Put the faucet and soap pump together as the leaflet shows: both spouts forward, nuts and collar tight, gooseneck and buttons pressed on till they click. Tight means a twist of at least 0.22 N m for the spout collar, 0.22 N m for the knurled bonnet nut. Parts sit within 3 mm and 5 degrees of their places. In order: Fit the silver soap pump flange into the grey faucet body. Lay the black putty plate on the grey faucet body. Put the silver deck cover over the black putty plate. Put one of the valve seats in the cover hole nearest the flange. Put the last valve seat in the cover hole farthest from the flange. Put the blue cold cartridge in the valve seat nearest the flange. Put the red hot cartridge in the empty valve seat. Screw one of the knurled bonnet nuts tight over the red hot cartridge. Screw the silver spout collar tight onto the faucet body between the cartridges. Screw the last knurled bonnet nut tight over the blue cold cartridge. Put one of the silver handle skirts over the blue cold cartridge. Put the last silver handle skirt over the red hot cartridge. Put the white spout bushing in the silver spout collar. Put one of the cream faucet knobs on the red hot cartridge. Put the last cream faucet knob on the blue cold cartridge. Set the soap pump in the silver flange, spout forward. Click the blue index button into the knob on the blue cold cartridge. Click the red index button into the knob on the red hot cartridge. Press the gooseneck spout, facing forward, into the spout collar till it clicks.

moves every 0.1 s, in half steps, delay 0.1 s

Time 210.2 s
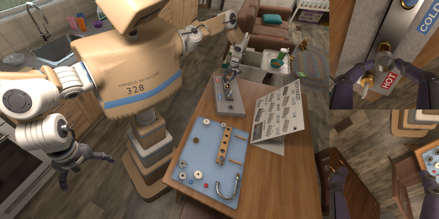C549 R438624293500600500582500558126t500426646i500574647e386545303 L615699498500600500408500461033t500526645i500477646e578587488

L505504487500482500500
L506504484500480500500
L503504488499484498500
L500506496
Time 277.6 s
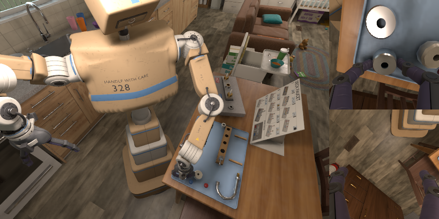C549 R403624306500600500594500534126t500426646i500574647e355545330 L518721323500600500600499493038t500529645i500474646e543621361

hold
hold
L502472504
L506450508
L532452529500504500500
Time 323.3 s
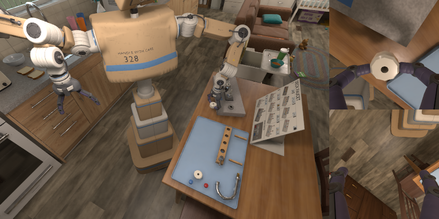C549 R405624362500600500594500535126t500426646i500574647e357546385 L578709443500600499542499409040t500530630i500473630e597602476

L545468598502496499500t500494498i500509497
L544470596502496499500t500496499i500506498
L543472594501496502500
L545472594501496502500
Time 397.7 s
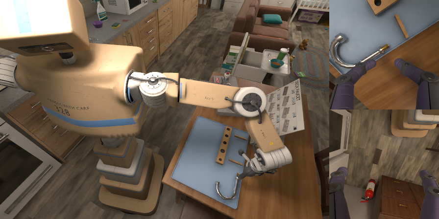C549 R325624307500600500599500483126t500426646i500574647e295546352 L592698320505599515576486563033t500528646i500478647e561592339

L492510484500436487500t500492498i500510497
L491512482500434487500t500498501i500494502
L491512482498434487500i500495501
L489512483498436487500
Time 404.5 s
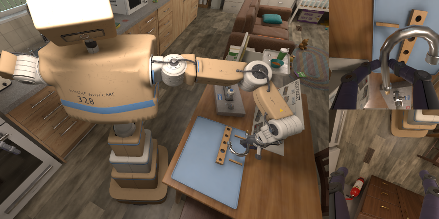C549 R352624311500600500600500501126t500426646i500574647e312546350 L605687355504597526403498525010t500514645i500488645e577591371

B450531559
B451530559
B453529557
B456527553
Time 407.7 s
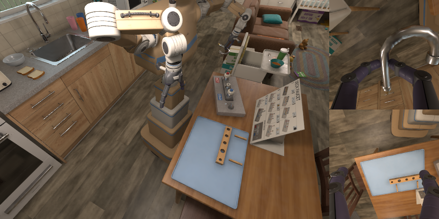C549 R504624378500600500563500577126t500426646i500574647e451546374 L633687600483597520419498442010t500514645i500488645e600591594

hold
hold
hold
hold
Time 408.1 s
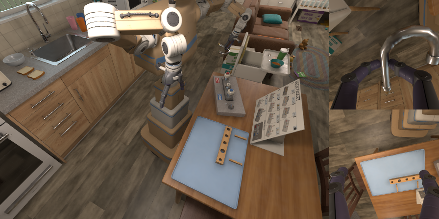C549 R504624378500600500564500577126t500426646i500574647e451546374 L633687600483597520419498442010t500514645i500488645e600591593

hold
L507478483494504496500
L521464461487510491500
L531462432477516484500
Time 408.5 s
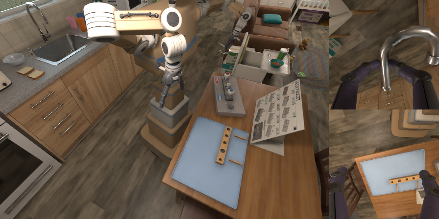C549 R504624378500600500564500577126t500426646i500574647e451546374 L635684597486597517417498444010t500514645i500488645e600591594

L537466407469520482500
L535470392464522482500
L528476382461524483500
L517480379459524484500
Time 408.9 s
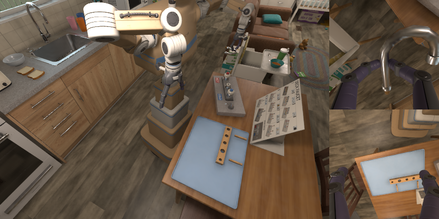C549 R504624378500600500564500577126t500426646i500574647e451546374 L643678576500600496409498458010t500514645i500488645e597589596

L505482378457524485500
L493484379456522488500
L484486379457522490500
L474486377455522490500
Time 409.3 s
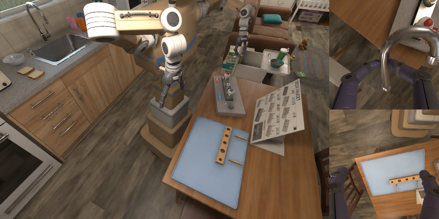C549 R504624378500600500564500577126t500426646i500574647e451546374 L644675548506594466403497475010t500514645i500488645e596588597

L464486380452520492500
L457486388450520493500
L448486387447520492500
L439486392446520493500
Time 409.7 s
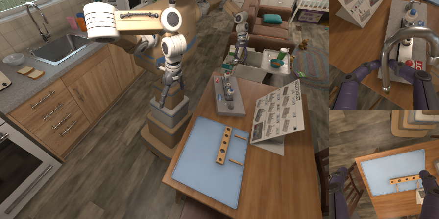C549 R504624378500600500564500577126t500426646i500574647e451546374 L637672521504576435400498492010t500514645i500488645e596589598

L433488399444518494500
L429494408441516493500
L425500419439516494500
L440512445452512497500e541562442
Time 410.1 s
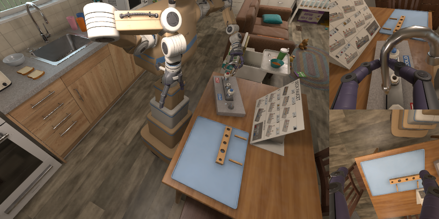C549 R504624378500600500564500577126t500426646i500574647e451546374 L623670499496543410400502505010t500514645i500488645e600594593

L454524469465506497500e533562444
L473516486479502499500e517544465
R496498502 L488506497
Lt500479490i500530484
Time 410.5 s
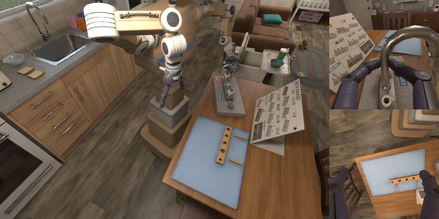C549 R504624378500600500564500577126t500426646i500574647e451546374 L615673492492523403401505509010t500514645i500488645e607605584

Lt500485493i500522490
Lt500488495i500517493
hold
hold
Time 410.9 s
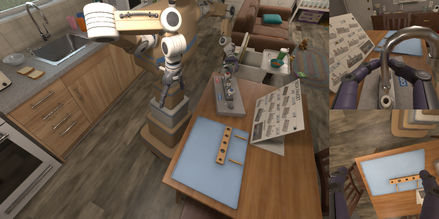C549 R504624378500600500564500577126t500426646i500574647e451546374 L615674492493523403401505509011t500515645i500487646e607606583

hold
hold
L507514514497502504500
L514526524495504507500
L509522518496504506500
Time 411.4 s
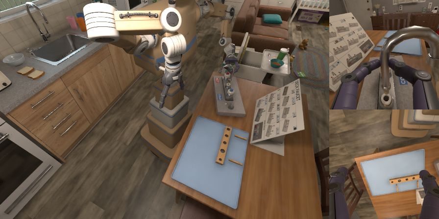C549 R504624378500600500564500577126t500426646i500574647e451546374 L616676494491521403401503510011t500515645i500487646e607607582

L501512506t500485493i500521490
Lt500482491i500525487
Lt500479490i500529484
Lt500477488i500532481
L498498501t500475486i500536478
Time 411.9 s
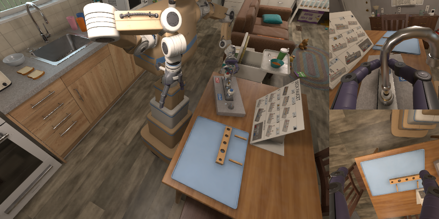C549 R504624378500600500564500577126t500426646i500574647e451546374 L617679496489520403401501511010t500514645i500487646e607611580

Lt500474485i500537476
L498500501
L497502499
L496504500
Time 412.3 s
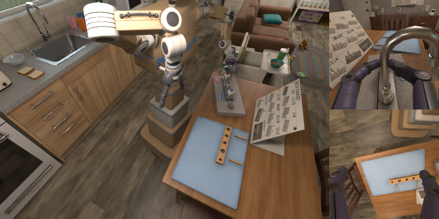C549 R504624378500600500564500577126t500426646i500574647e451546374 L617679496489520403401502511010t500514645i500487646e607612580

L496508502
L498508501
L497508499
L497506499
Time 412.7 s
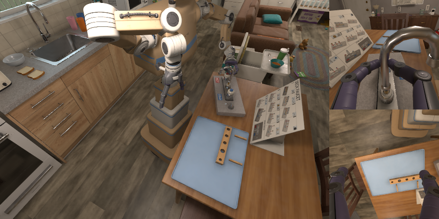C549 R504624378500600500564500577126t500426646i500574647e451546374 L617681496489520403401502511010t500514645i500487646e607614579

L498506501
L498508501
L497508499
L498508501
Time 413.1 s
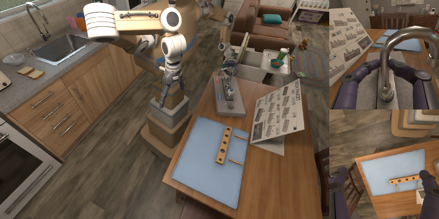C549 R504624378500600500564500577126t500426646i500574647e451546374 L617684496489520403401501511010t500514645i500487646e606616578

L496506502
L496506500
L497506499
hold
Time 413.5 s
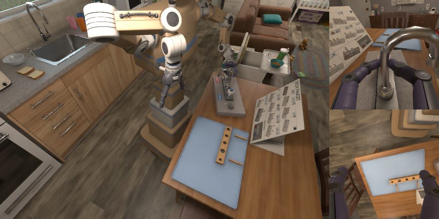C549 R504624378500600500564500577126t500426646i500574647e451546374 L617686496489520403401502511010t500514645i500487646e606618577

L498502501
L498496501
hold
hold
